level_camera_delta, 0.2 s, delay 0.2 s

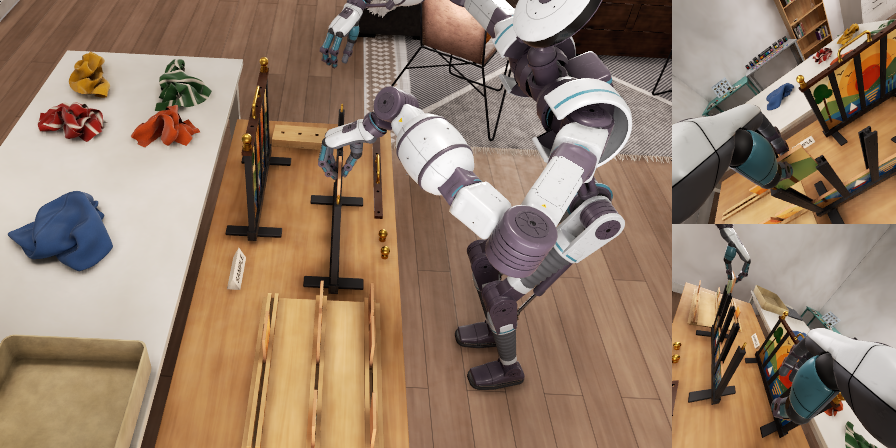R 51 1017 1893, -11 99 -13, -65 -17 -74, 41, tips 21 27 153, 30 88 155, 6 88 154. L 52 1043 1352, -4 100 1, 100 5 -6, 3, tips 21 -46 153, 30 -69 154, 6 -69 154. Base. Camera 1453, 3 67 74, 100 -4 0

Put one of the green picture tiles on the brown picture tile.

R500500500500500500501t500500500i500500500m500500501 L500538500500500500497t501483494i500511496m500507497 B500500500
